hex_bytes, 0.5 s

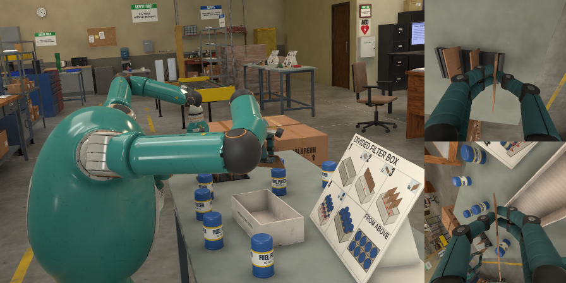R 152 356 1289, 34 79 50, -43 61 -67, 0, tips 0 -6 145, 12 9 146, -12 9 146. L -74 459 1723, 7 100 2, -98 7 -21, 0, tips 0 8 145, 12 -7 146, -12 -7 146. Base. Camera 576, -2 23 97, 100 7 0

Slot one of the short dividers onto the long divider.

90B9A87804D39B3AA4FFF8008008008008008008008008008A36B22808F879C608FFF800800800800800800800800800800800800
